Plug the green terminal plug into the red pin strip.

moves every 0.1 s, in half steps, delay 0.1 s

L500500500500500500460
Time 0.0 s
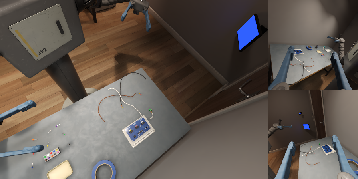C563 R442609270591507541541503409124e353671283 L517610394490507401403475508124e452641484

L505512488504498500460
L513528468511496499460
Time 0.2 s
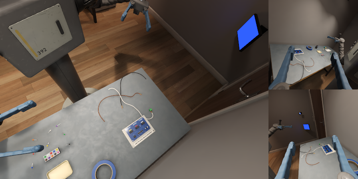C563 R442609270591507541541503409124e353671283 L517610394490507401403475508124e452641484

L524552442520494499500
L534572419527490499500
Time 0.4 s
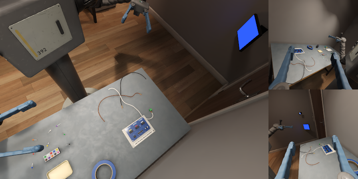C563 R442609270591507541541503409124e353671283 L518612391491510401403475506120e453641485

L540586404533488498460
L542592399535486497460
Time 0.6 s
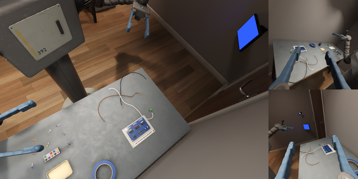C563 R442609270591507541541503409124e353671283 L521618385493517402403475502084e456639485

L543596396537486497460
L544596395537484497460
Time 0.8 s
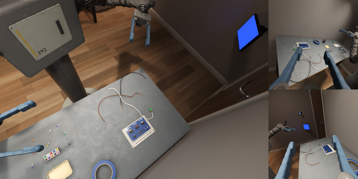C563 R442609270591507541541503409124e353671283 L524626376496527404403475497063e462637486

L544596395538484498474
L544596395538484498500
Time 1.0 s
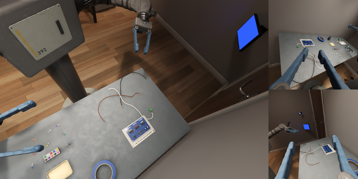C563 R442609270591507541541503409124e353671283 L528635366501538408403477489024e475631488

L541590402535486497500
L538582410532486497500
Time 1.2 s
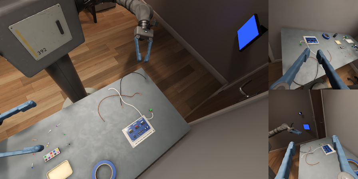C563 R442609270591507541541503409124e353671283 L532643357504547412404478484023e488625486

L534574419528488497500e662374456
L528560433523490497500e640376449
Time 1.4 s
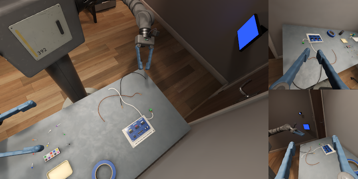C563 R442609270591507541541503409124e353671283 L534647352506553415404480480023e494621485

L523548454519492497500
L523538470514492497500
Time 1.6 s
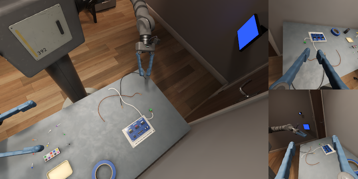C563 R442609270591507541541504409124e353671283 L535652346508558419404482477023e507611481

L521532475512494498500e534530462
L516530471511494499500e519572458
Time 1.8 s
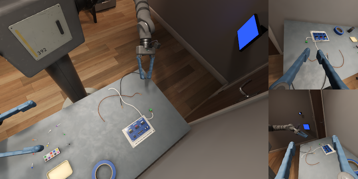C563 R442609270591507541541503409124e353671283 L537655344511561421405483474023e513606477

L515528467512496501500e514588454
L517536459513494500500e516602440
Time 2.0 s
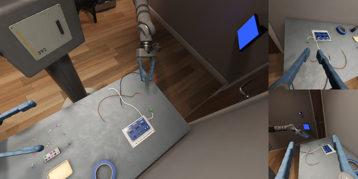C563 R442609270591507541541503409124e353671283 L539658342512563423405484473023e515611475

L526554441522492500500e528616404
L532574420529490499500
